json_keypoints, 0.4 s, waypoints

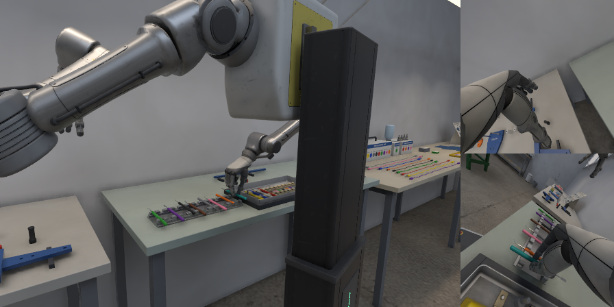R 334 -190 899, 2 8 -100, 25 97 8, 0, tips 17 38 134, 18 61 136, 7 47 72, -11 45 64. L 501 336 1174, 0 0 -100, -100 0 0, 104, tips 9 10 133, 25 -112 135, 6 -113 135, -11 -113 131. Base. Camera -341 658 1261, 63 -75 -18, -77 -64 2
{"right": {"points": [331.3, -198.9, 1018.1, 331.6, -199.4, 897.7, 336.6, -180.1, 899.3], "thumb": [16.5, 38.5, 134.4], "index": [17.6, 60.8, 135.6], "middle": [6.6, 47.3, 72.3], "ring": [-10.7, 44.7, 63.6]}, "left": {"points": [501.1, 336.5, 1294.3, 439.0, 336.4, 1174.5, 562.7, 336.4, 1174.2], "thumb": [8.8, 9.9, 133.1], "index": [24.9, -112.5, 134.8], "middle": [6.5, -112.6, 135.3], "ring": [-11.4, -113.3, 131.3]}, "base": [0.0, 0.0, 0.000]}

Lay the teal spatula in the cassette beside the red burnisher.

{"right": {"points": [314.8, -265.6, 1044.1, 314.1, -266.4, 923.7, 319.3, -247.2, 925.2], "thumb": [16.5, 44.1, 132.9], "index": [18.3, 55.7, 134.0], "middle": [6.6, 47.2, 72.0], "ring": [-10.7, 44.8, 63.5]}, "left": {"points": [500.9, 336.6, 1294.4, 438.9, 336.5, 1174.5, 562.6, 336.4, 1174.3]}, "base": [-0.1, 0.0, 0.000]}
